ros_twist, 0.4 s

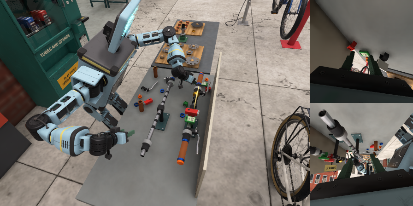R 357 -432 229, 17 79 -59, -97 2 -26, 52. L 622 203 78, 60 36 -71, -73 62 -29, 41. Base. Camera 696 -886 987, -25 65 -72, 95 30 -6

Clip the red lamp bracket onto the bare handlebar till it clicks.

right_twist: {linear: {x: 0.000, y: 0.000, z: 0.000}, angular: {x: 0.00, y: 0.00, z: 0.00}}
right_gripper: {position: 0.052}
left_twist: {linear: {x: 0.106, y: -0.012, z: -0.056}, angular: {x: 0.70, y: 0.10, z: -0.61}}
left_gripper: {position: 0.041}
cmd_vel: {linear: {x: 0.000, y: 0.000}, angular: {z: 0.000}}
